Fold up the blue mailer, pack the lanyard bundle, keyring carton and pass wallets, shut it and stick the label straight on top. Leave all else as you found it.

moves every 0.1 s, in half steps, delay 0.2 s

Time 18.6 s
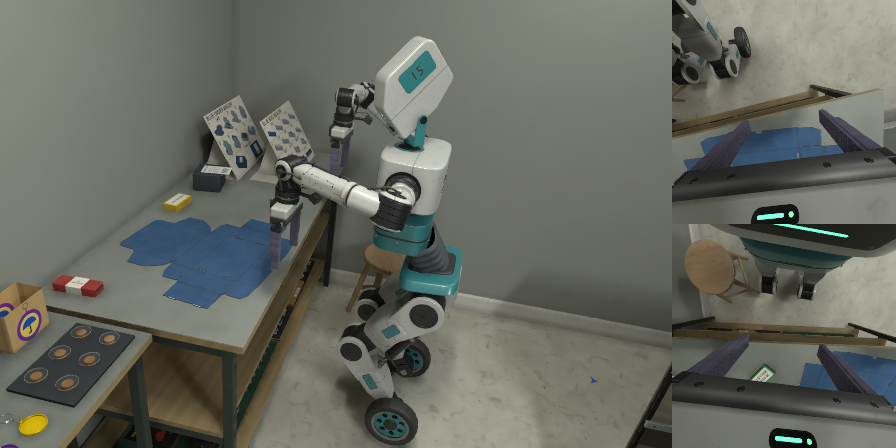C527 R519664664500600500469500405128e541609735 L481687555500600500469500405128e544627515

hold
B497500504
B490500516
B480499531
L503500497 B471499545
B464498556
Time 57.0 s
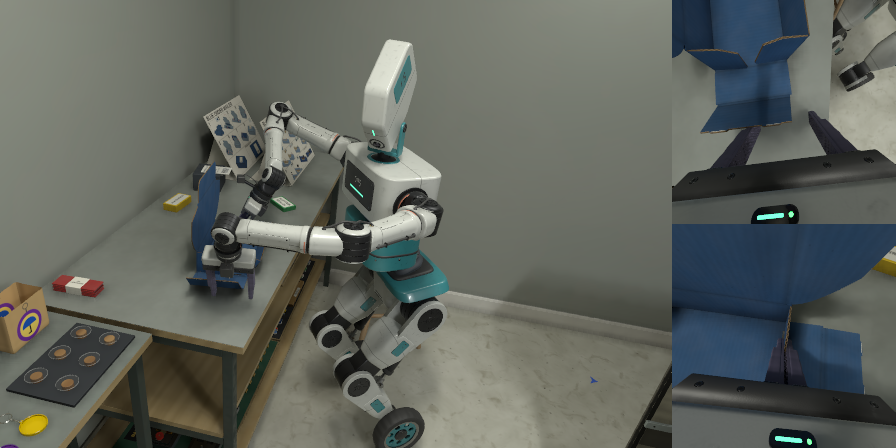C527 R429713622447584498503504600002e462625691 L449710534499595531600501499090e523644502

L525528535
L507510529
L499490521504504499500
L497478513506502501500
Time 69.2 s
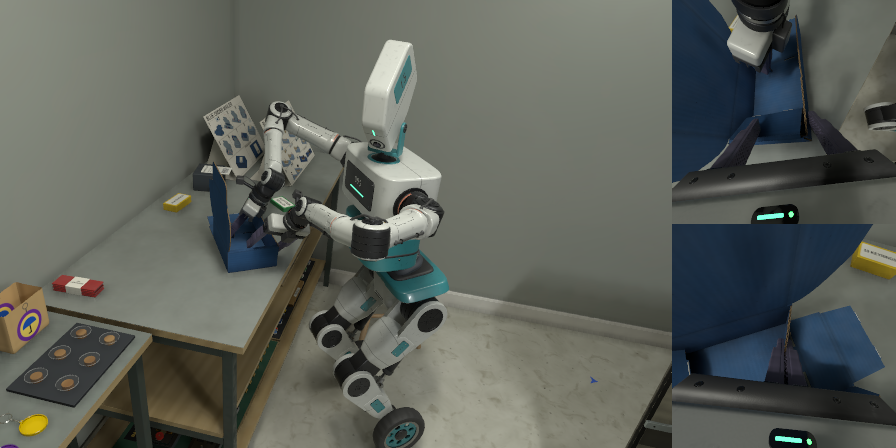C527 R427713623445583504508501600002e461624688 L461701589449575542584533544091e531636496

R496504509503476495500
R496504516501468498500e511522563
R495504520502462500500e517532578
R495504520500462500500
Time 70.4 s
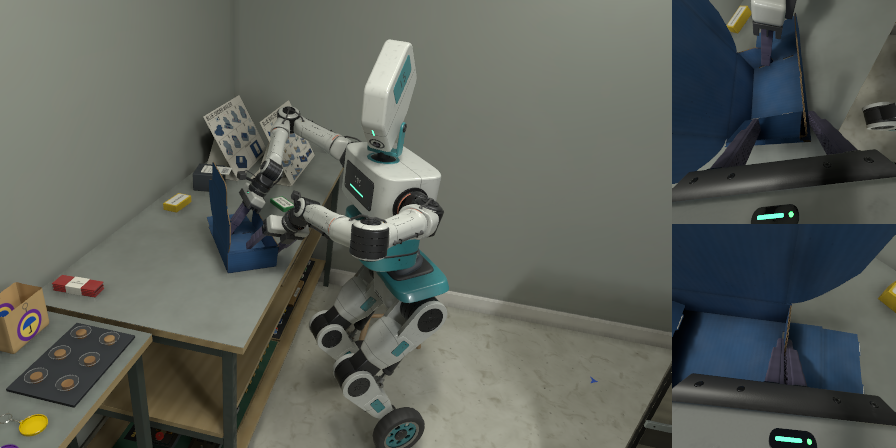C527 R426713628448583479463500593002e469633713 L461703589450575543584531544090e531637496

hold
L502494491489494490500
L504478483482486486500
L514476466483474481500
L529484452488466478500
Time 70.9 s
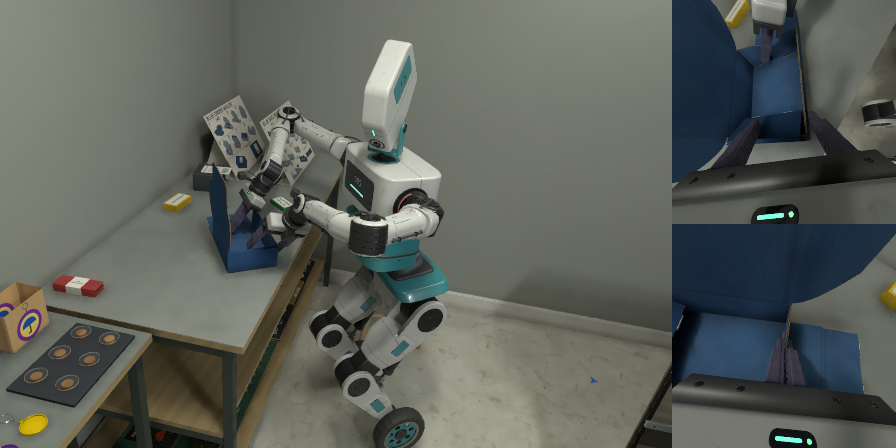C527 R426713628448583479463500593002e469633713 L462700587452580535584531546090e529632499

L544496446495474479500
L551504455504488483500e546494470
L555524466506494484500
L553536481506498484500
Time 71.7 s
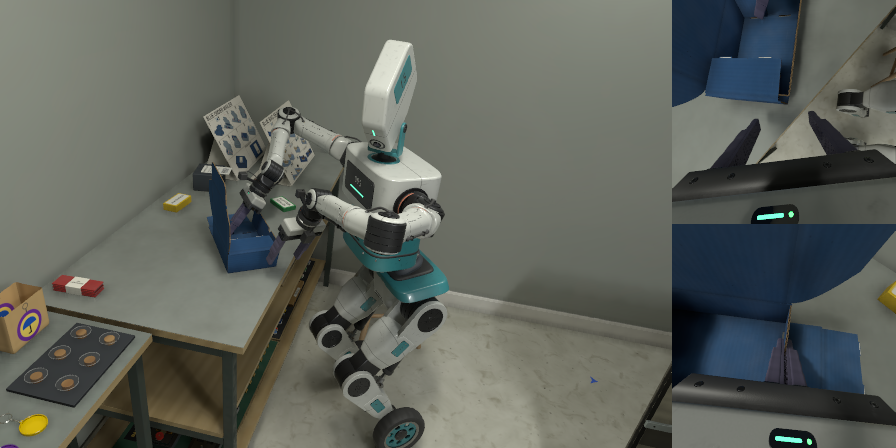C527 R426713628447582479463500593002e469634713 L477703577464590526578513561090e536630495

L457488517498496509500
L450488508497500511500
L455490501492510510500
R499530504 L459492502488520511500
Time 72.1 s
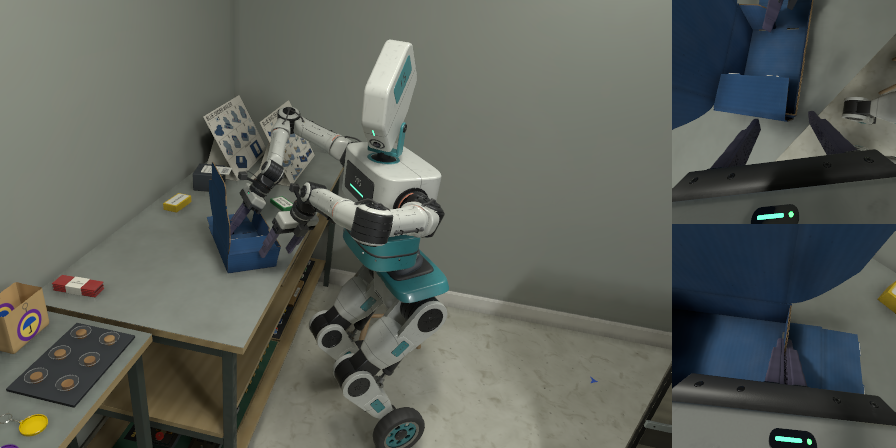C527 R426713628447582479464501593002e469634713 L469700581459588523576519563090e530628499

L468498512486522510500
L478504520483520504500e469484534
L486506520475516498500e459470553
L489510521469512493500
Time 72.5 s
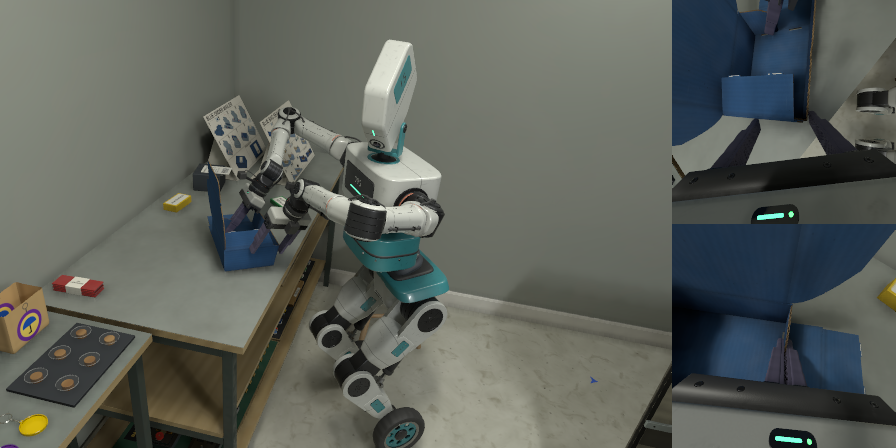C527 R425713628447582479465502594002e469634714 L464700581458589517581529551090e526626504

L492518518468510487500
L494524516472510486500
L494528516482512486500
L494536518490512486500
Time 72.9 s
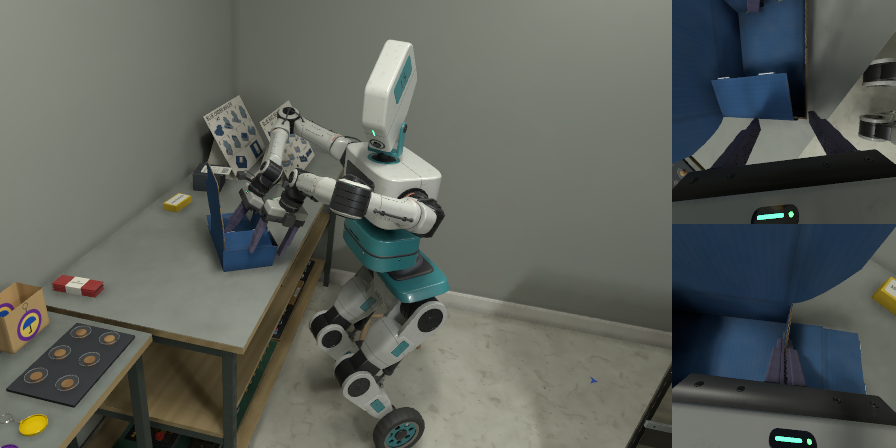C527 R425713629446582481467500594002e469634713 L464701581464593497584533543090e519620515

L494538518499512488500
hold
hold
hold
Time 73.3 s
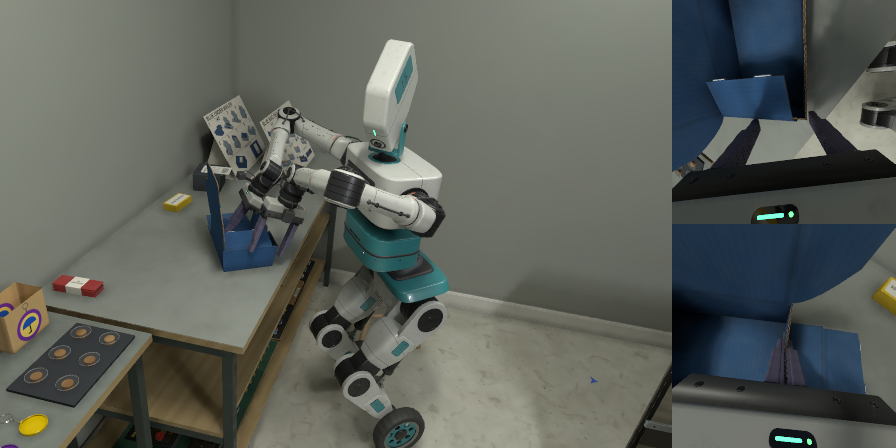C527 R425713629446582481467500594002e469634712 L464702580466593488584536540090e515618523

hold
hold
R503532497499496496500 L496518509504506491500
R498532499500500500500 L498500500505502497500
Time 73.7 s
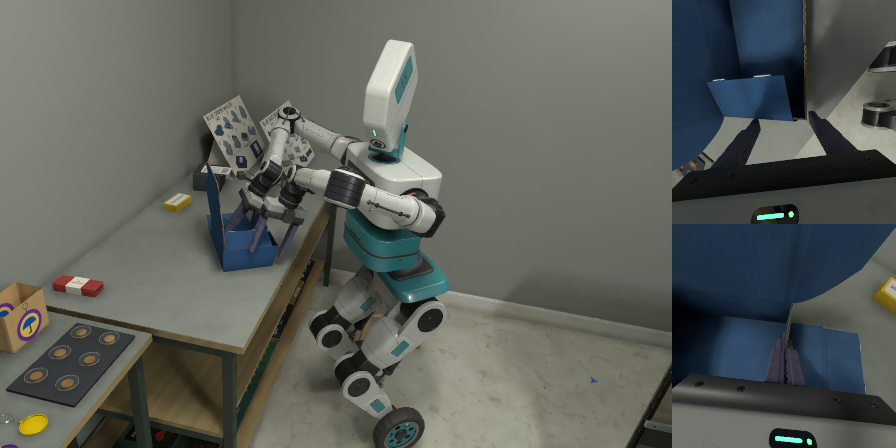C527 R425713629446582481467500594002e469634712 L464702580466593488584536540090e515618523

R496532499 L496492499521504503500
L492486500537508509500
L490486500539504509500
L485488506532498506500e535522448
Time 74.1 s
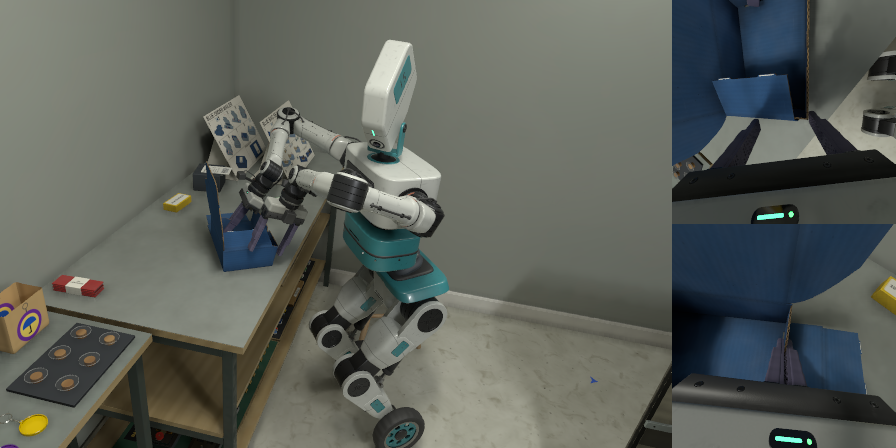C527 R425713629446582481468500595002e469634712 L463700581462592497583535544090e517618519

L487494505519498503500
hold
hold
hold
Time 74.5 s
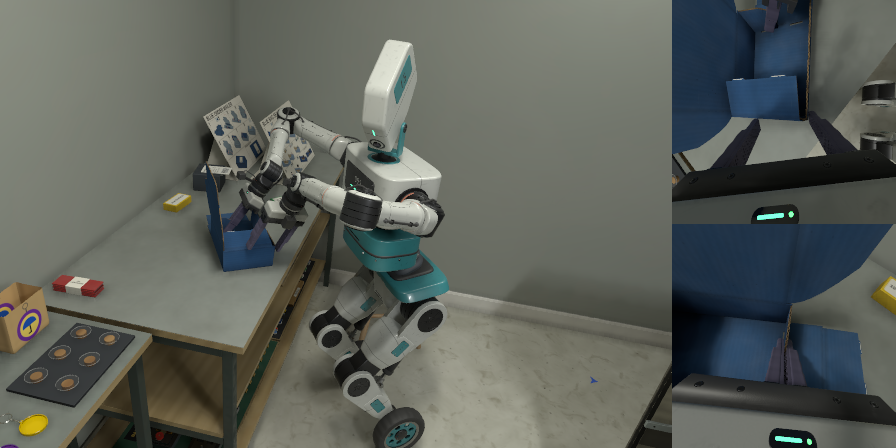C527 R425713629445582481468500595002e469634712 L462698581457589515581530550090e525623506

R496532499
hold
hold
L488504509495506497500
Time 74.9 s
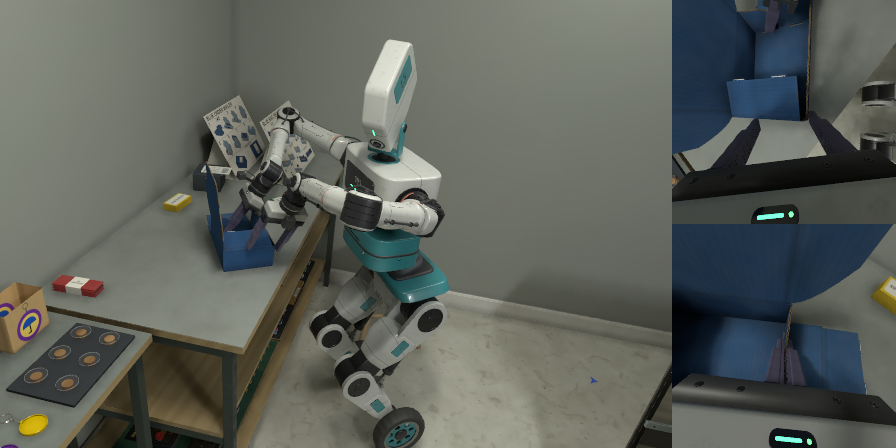C527 R425713629445582481468500595002e469634712 L462698581457589515581530550090e525623506

L480506519488510495500
L481514515482508494500
L489522505478504493500
L496526499475502492500
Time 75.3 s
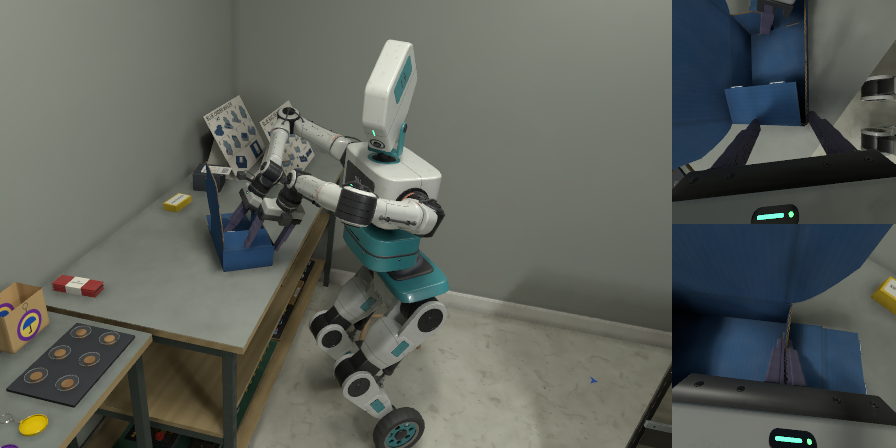C527 R425713629445582481468500595002e469634712 L460698584461591512584531544090e522623510

L498532499476504487500
R496526499501498498500 L498540499482504484500
R496518499501498496500 L496548501490502484500
R496510499502500493500 L498550500496502484500
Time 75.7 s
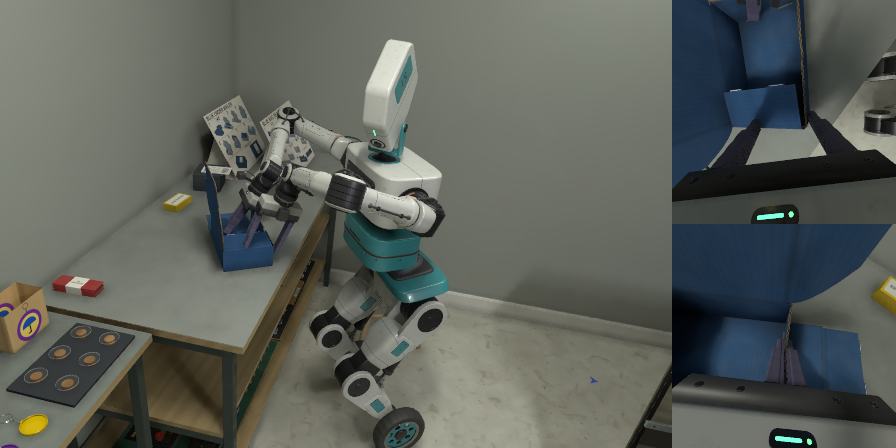C527 R425713629446582482468500595002e468634712 L460700584465594494587534536090e514619522

R496504499 L498550499
R495502497502500493500 L498550499
L500550498
R500502498
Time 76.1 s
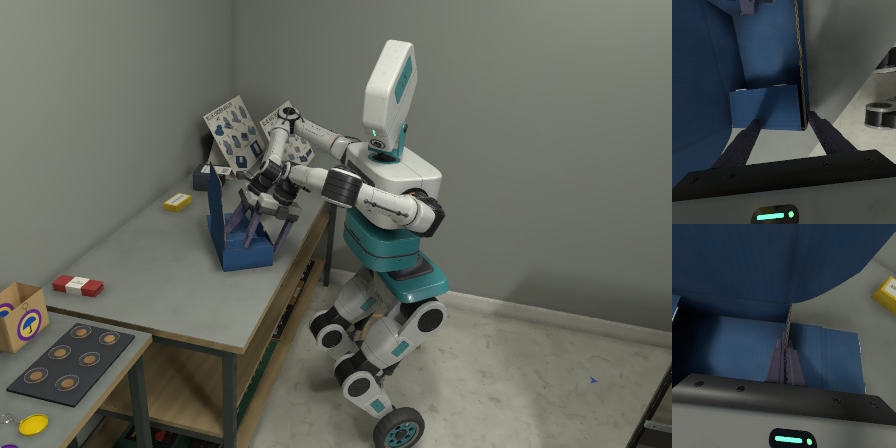C527 R424713629446582482468500595002e469634712 L459701584465593490586536535091e513618525

hold
hold
hold
R500516498500500500500
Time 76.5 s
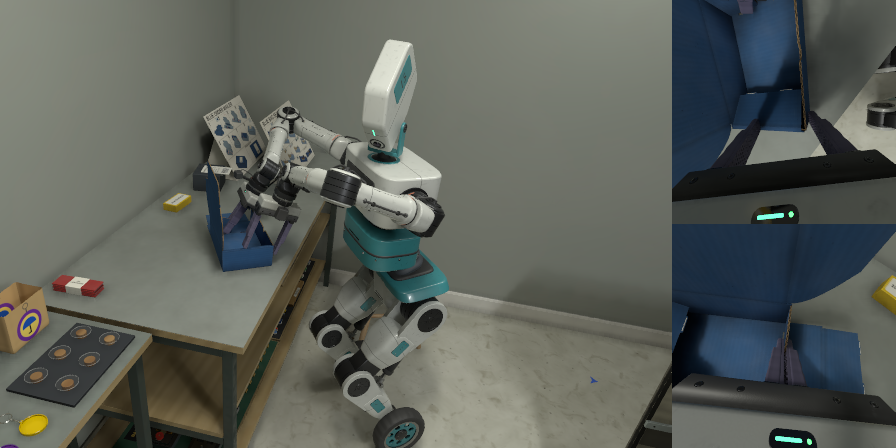C527 R424713629448584482468500595002e468633712 L459701584465593490586536535091e513619525

R500524498499500504500 L503542497
R500526500 L502528500507504486500
L499514502508504490500
L492510510513506493500
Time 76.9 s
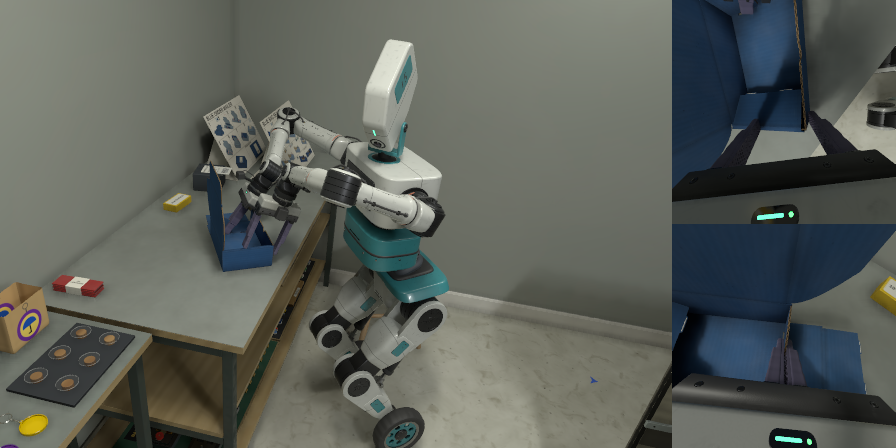C527 R424713629446582482468500595002e468634712 L459701584465593490587536534090e513619525

L486512520517506492500
L483520523518510489500
L489530521515520486500
L504536509504540484500
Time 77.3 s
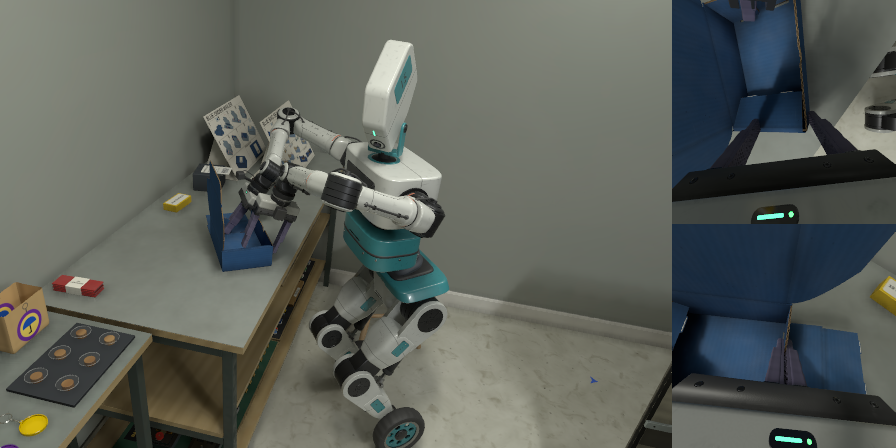C527 R424713629445582482469500595002e468634712 L458700585466594496588533535091e514620523

L521530495493556487500e503520481
L527524483484568492500e506508484
L521522476476574496500
L509518471474576496500
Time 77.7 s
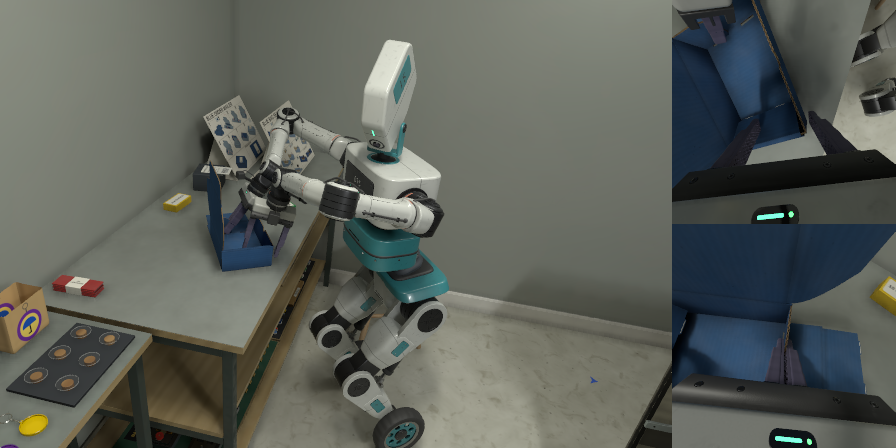C527 R424713629445582482468500595002e469634712 L461706586475597505597525495090e513625519

L497516470474576494500
L482514469474578494500
L472512470474580494500
L465512474474580494500
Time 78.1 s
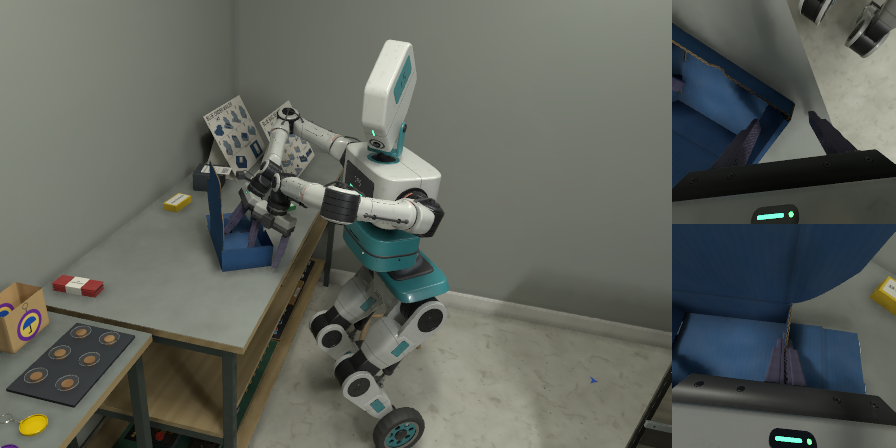C527 R424713629445582482468500595002e469634712 L461709580479598499577516438090e513627518

L464510478476576494500
L476506485484548496500
hold
hold
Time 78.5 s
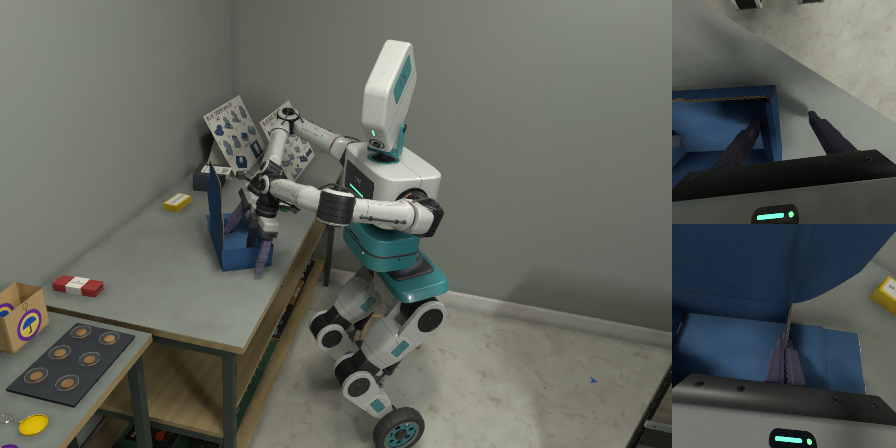C527 R424713629445582482468500595002e469634712 L455710576481598494538502408090e511629520

hold
L494500508498500500460e497492511
L491498515500500500460e492492518
L490498519500500498460
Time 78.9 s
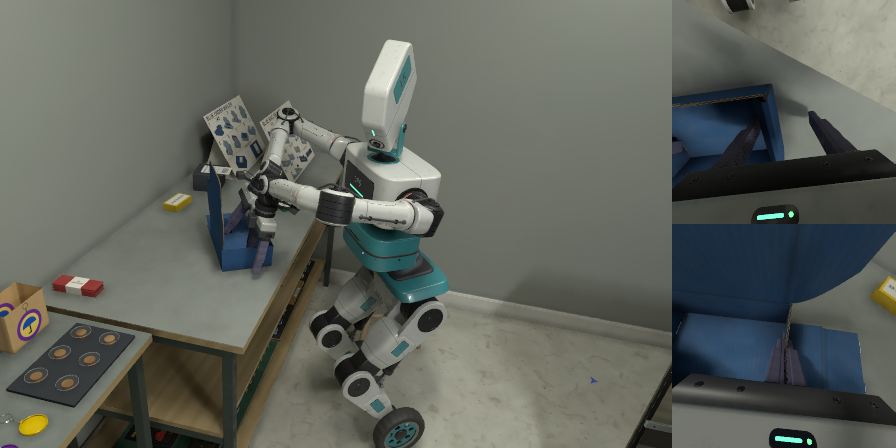C527 R424713629445582482469500595002e469634712 L454710576481598493536501407090e511629522

L492498516500500498460
L494500510500500500460
L496502501500500500460
L499502496500500500471
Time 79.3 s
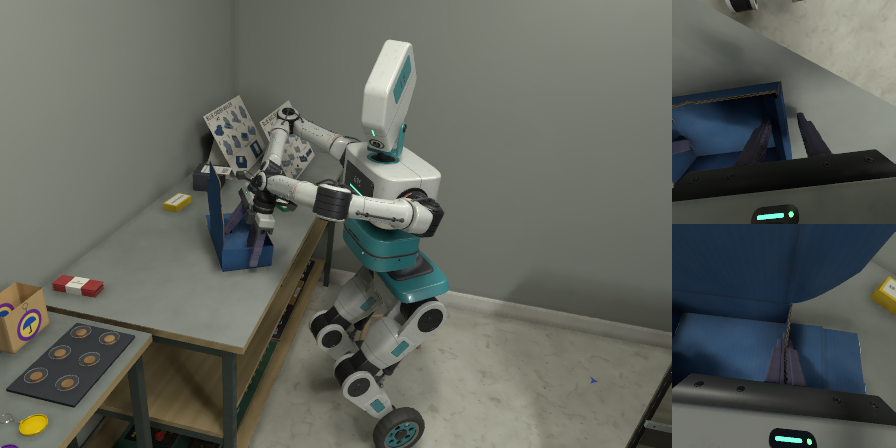C527 R424713629445582482468500595002e469634712 L453709580481598493536500407039e509628525

hold
hold
hold
hold
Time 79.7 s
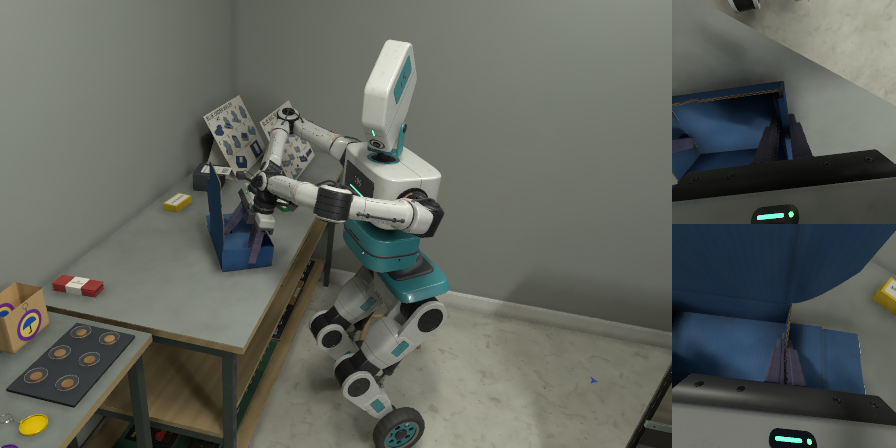C527 R424713629445582481468500595002e469634712 L453709579480598495536502407017e510628524

hold
hold
hold
hold
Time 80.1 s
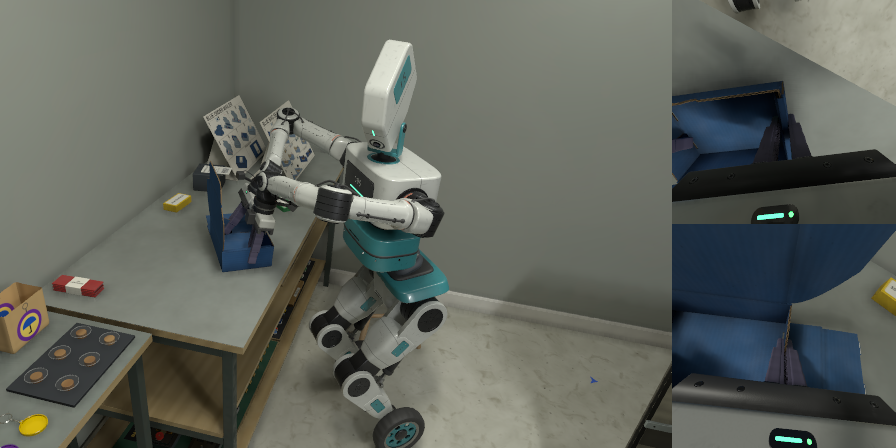C527 R424713629445582481467500595002e469634712 L453709579480598495536502407016e510629524

hold
hold
hold
R498514500502500493500
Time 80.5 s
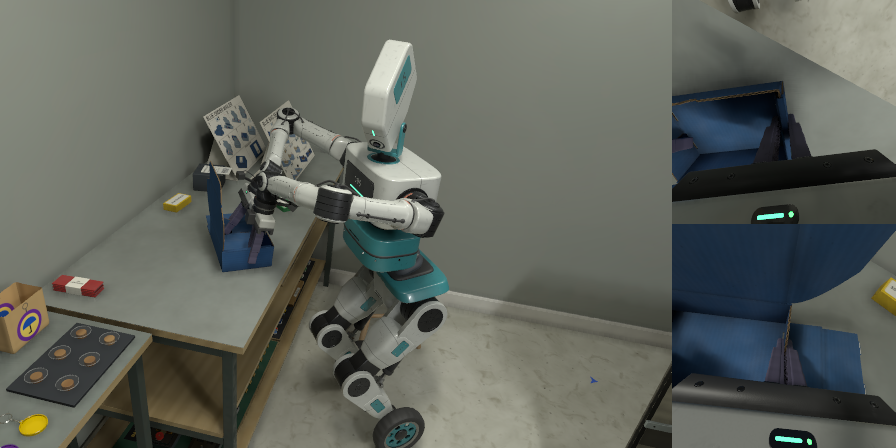C527 R424713629445582481467500595002e469634712 L453709579480598495536502407015e510629524

R498504499504500491500
R501502498e497484488 L495504505498500499500
R501502498e498488492 L497504505
hold
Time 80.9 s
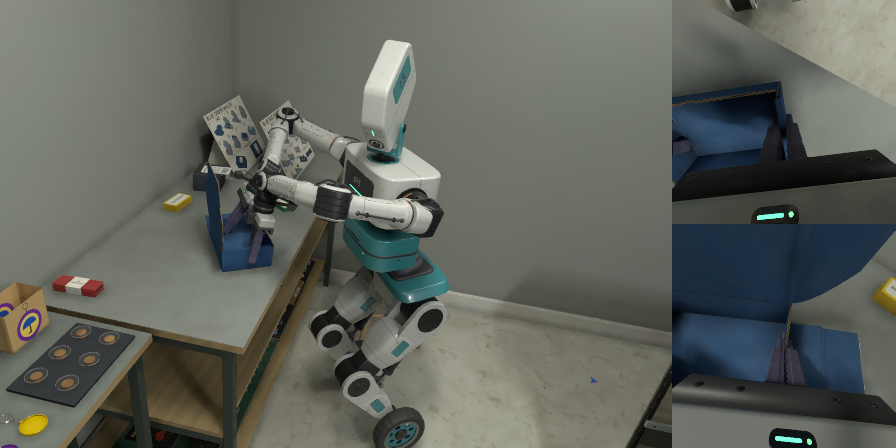C527 R423713629448583482468500595002e468634712 L453709579481598493536500407009e509628524

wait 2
L497512505
L497520503
L497528503
L497536503
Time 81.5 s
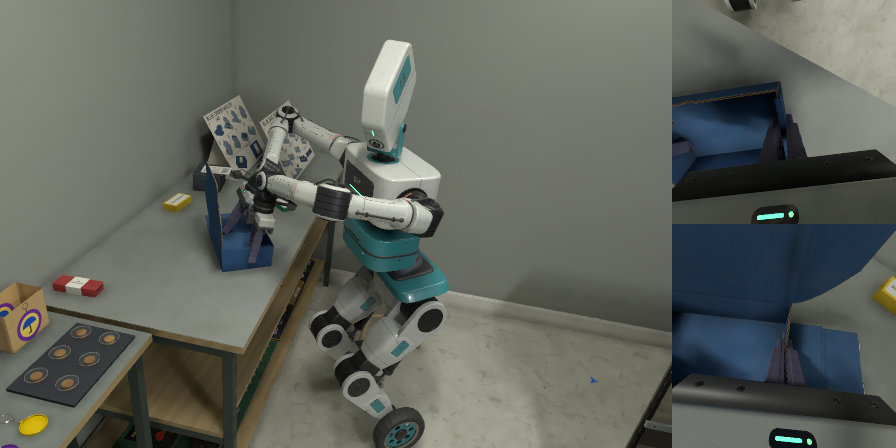C527 R423713629448584483468500595002e468632711 L453709579481598492536499407008e509628525

L496544501
L496552501
L496560501
L496568499
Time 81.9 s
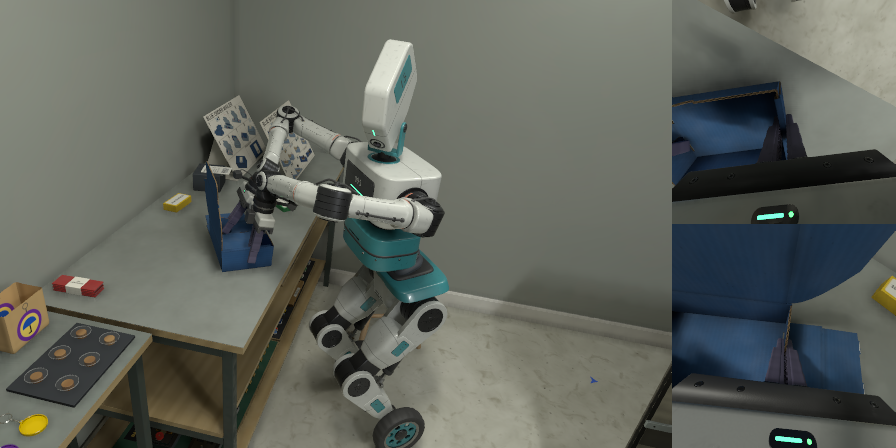C527 R424712629448584483468500595002e468632711 L453709579481598492536500407009e509629525

L498574499
L498574499
L500568500
hold
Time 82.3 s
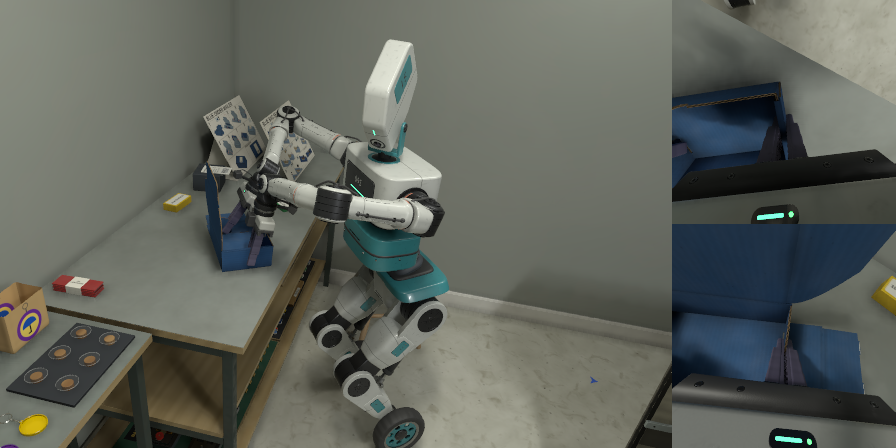C527 R424713629448584483468500595002e468632711 L452711579479598492536500407010e509630525

hold
hold
hold
R501502498501498498540 L500548500
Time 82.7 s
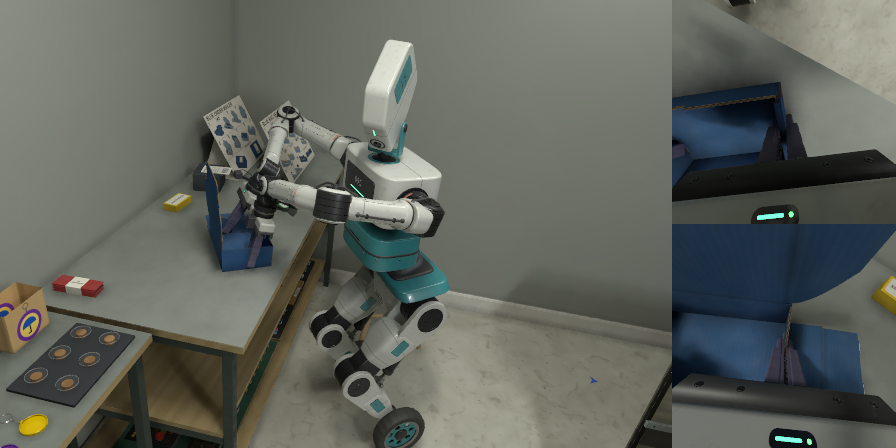C527 R424713629448584483468500595002e468633711 L452712579479598492536500407009e509630525

R500502498501500498540 L498542500501498498500
R500500498500500498540 L498534499
R500492500500500500540 L498526499
R499458506502500500540
R502424510502500500540
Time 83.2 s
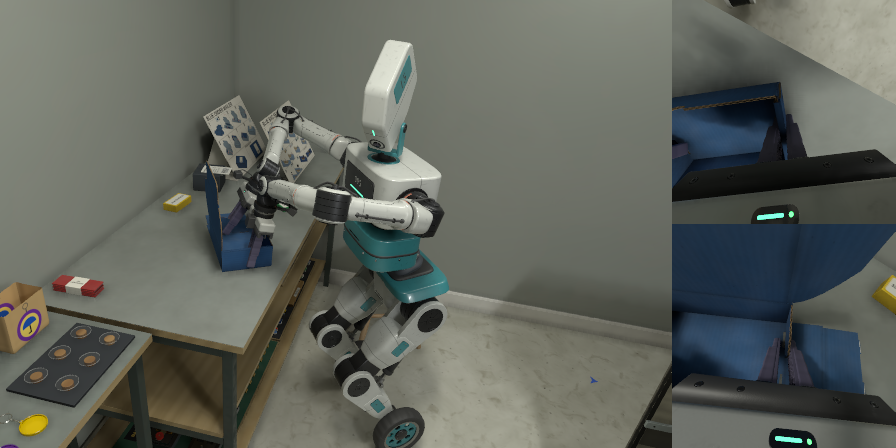C527 R424712629448584483468500595025e468633711 L452712579479598492536500407009e509630525

R507420513502496500526
R508434517503490497500e528478528
R512454524507474496500e534492539
R516472533514460497500
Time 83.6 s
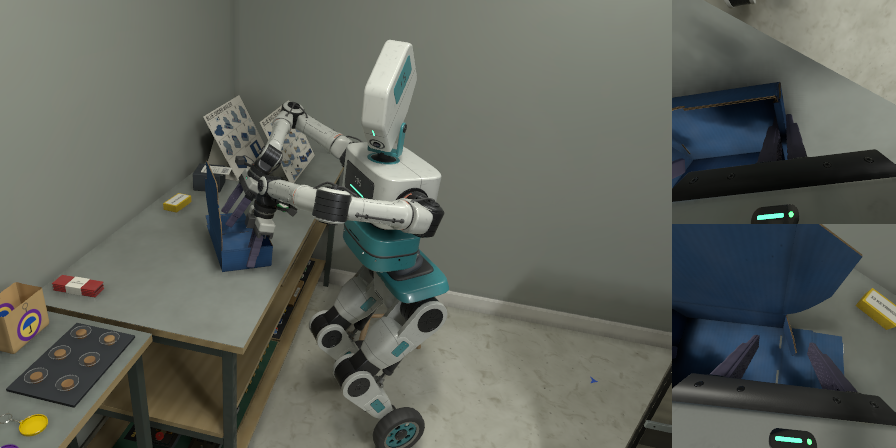C527 R426697631448584482466499594090e474627717 L452712579479598492536500407009e509630525

R520490540517448496500
R523498544521440495500
R523502544522438497500
R523504544520440497500
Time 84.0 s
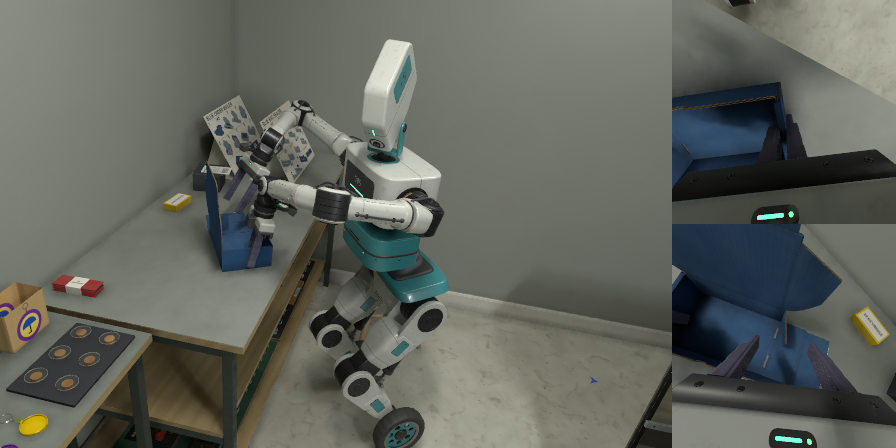C527 R429691638456587477442492581090e480630725 L452712579479598492536500407009e509630524

R521504544519440495500
R521504544519440495500
R521504544519442495500
R520504540519448495500
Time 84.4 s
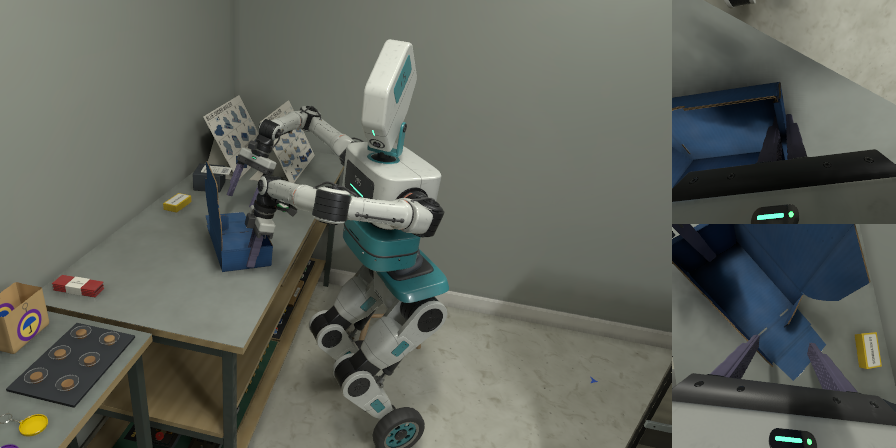C527 R435691648470591473412484545090e488637733 L452712579479598492536500407009e509630524

R512504526514466497500
R502502510506486499500
hold
hold
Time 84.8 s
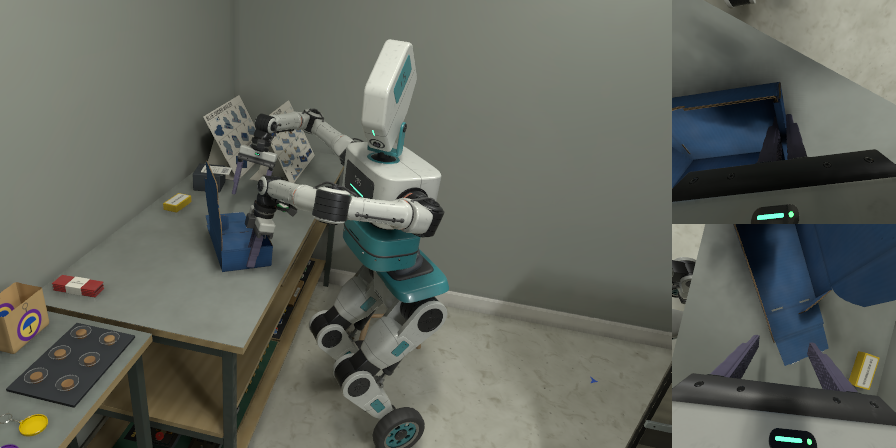C527 R440691656482595475402483509090e490639736 L452712579479598492536500407009e509630524

hold
hold
R495534495
R491566490500500502500e498504499
R491576488
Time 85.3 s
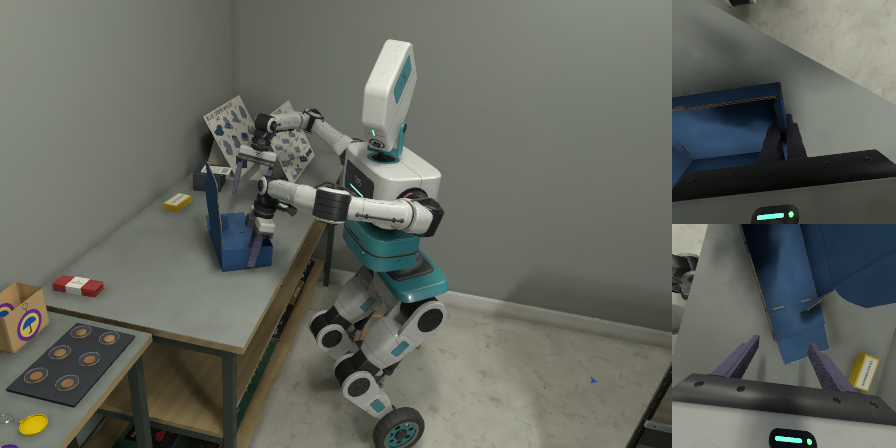C527 R440691656482595476402483507090e490640735 L452712579479598492536500407009e509630525

R488570486498502500500
R484556483498502500500
R477538481
R466520479
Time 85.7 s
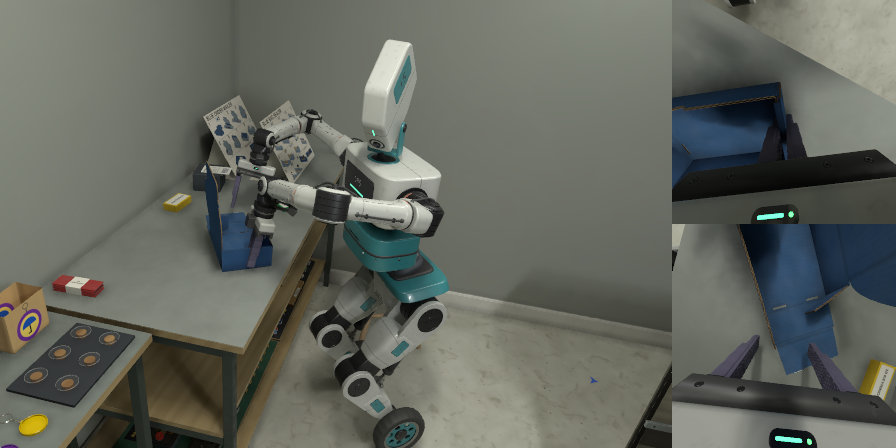C527 R438707653481595476402483508090e488640734 L452712579479598492536500407009e509630524

R457506477
R453500477
R455502476500496500500e470480468 L498524499
R472502470502476500500e472480468
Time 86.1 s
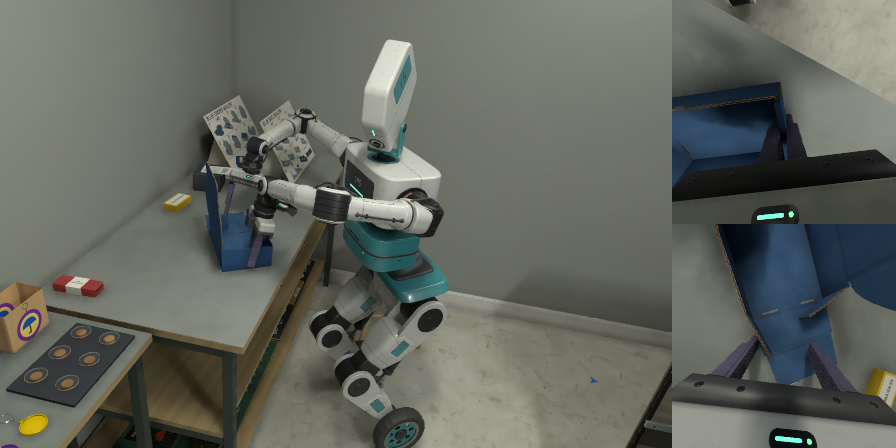C527 R432710650481595476402483508090e483638730 L452712579479598492536500407009e509630525

R492504461504454499500e471486466
R502506456504446499500e471490464
R504506456504448499500
R511504454502468500500
